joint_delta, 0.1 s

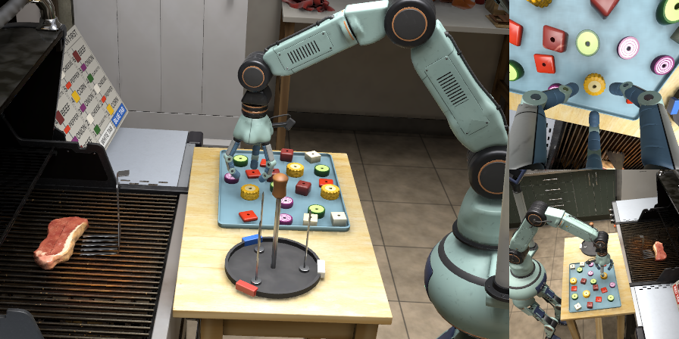R joints -8 24 91 -1 57 -91, 511 70 1018, 0 0 -100, -16 99 0, 53, tips 0 -35 146, 30 17 147, -30 17 147. Torso joints 281. Base. Camera 18 1499 1832, 28 -83 -47, -94 -35 6

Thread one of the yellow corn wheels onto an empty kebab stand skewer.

R500504503500493500501t500500500i500500500m500500500 B500500500
